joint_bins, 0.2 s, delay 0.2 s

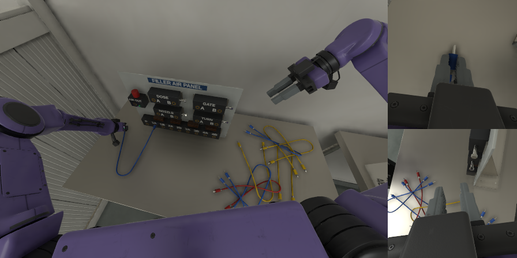R joints 141 82 60 101 101 113 80, 431 -318 383, 0 64 -76, 100 -1 -1, 25. L joints 113 24 4 83 -42 3 14, 639 364 22, 55 -2 -83, -4 -100 0, 13. Torso joints 823. Base. Head -7 55. Camera 122 -8 679, 57 -7 -82, -12 -99 0

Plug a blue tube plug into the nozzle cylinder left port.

128 128 128 128 128 128 129 68 155 138 132 155 126 122 125 0 128 128 128 128 128 128
